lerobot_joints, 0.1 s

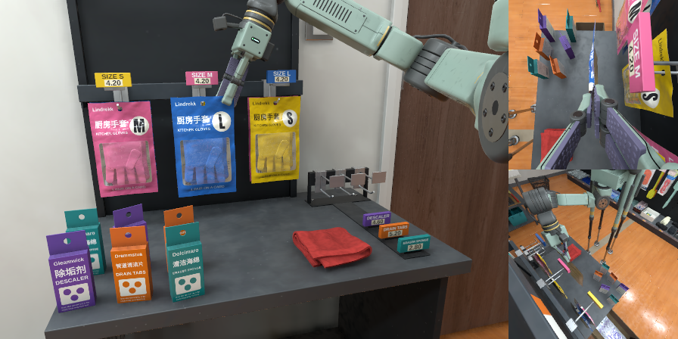R joints 40 93 -61 93 105 -96 160, 749 136 1014, 9 41 -91, 98 -19 1, 1. Torso joints 603. Base. Camera 48 404 1056, 88 -41 -26, -43 -90 -2
{"j1.pos": 39.5, "j2.pos": 93.3, "j3.pos": -60.8, "j4.pos": 92.9, "j5.pos": 104.8, "j6.pos": -95.6, "j7.pos": 159.6, "grip.pos": 1, "t1.pos": 602.9, "forward.pos": 0.0, "left.pos": 0.0, "turn_left.pos": 0.0}

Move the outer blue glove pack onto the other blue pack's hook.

{"j1.pos": 35.5, "j2.pos": 93.9, "j3.pos": -61.4, "j4.pos": 93.1, "j5.pos": 104.1, "j6.pos": -94.4, "j7.pos": 163.4, "grip.pos": 0, "t1.pos": 603.1, "forward.pos": -0.2, "left.pos": 0.1, "turn_left.pos": 0.0}
